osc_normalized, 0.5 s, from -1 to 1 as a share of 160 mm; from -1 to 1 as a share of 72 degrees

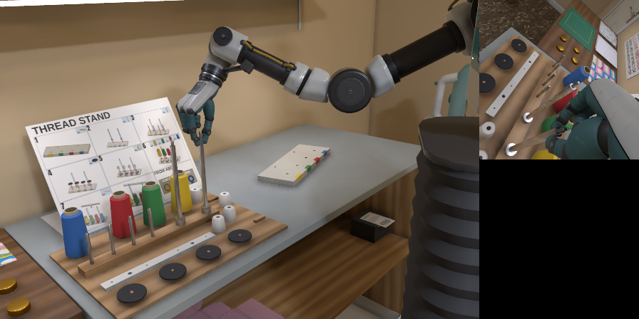R 636 -51 221, 0 0 -100, 48 88 0, 0, tips 15 35 124, 17 56 126, 6 44 67, -9 40 58, -21 40 53. Base. Camera 232 861 523, 30 -89 -34, -95 -30 -5

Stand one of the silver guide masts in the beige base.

[-0.029, -0.146, 0.193, 0.000, 0.000, 0.000, 1.00, 0.000, 0.000, 0.000, 0.000, 0.000, 0.000, 0.001, 0.008, -0.024, -0.005, 0.007, -0.005, -0.003, 0.008, -0.014, 0.000, 0.000, 0.000]
